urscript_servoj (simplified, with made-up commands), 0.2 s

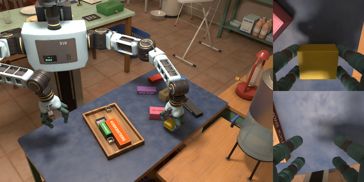R joints 103 20 -96 83 -73 81 -37, 502 -10 126, 0 17 -99, 16 -97 -17, 43, tips 19 -30 131, 19 30 131, -19 30 131, -19 -30 131. L joints 98 55 -107 50 -80 85 23, 549 510 54, 0 0 -100, 86 50 0, 48, tips 19 31 131, 19 -33 131, -19 -32 131, -19 32 131. Torso joints 615. Base. Camera 1318 111 913, -76 21 -62, 23 97 5
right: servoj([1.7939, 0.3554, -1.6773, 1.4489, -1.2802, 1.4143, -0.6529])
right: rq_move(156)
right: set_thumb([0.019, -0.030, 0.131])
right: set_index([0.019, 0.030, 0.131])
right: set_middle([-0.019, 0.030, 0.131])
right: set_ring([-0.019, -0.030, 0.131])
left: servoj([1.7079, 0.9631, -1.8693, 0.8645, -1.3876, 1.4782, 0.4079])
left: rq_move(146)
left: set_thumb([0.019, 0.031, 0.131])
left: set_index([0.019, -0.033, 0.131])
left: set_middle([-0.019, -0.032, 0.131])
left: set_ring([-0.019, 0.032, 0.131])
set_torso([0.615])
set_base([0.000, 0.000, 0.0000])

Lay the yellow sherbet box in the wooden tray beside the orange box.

right: servoj([1.7120, 0.4625, -1.5677, 1.6002, -1.2282, 1.1804, -0.5408])
left: servoj([1.7991, 1.0213, -1.8314, 1.0312, -1.3637, 1.5776, 0.4733])
left: rq_move(179)
left: set_thumb([0.019, 0.019, 0.128])
left: set_index([0.019, -0.014, 0.126])
left: set_middle([-0.019, -0.012, 0.126])
left: set_ring([-0.019, 0.012, 0.126])
set_base([0.000, 0.000, -0.0002])
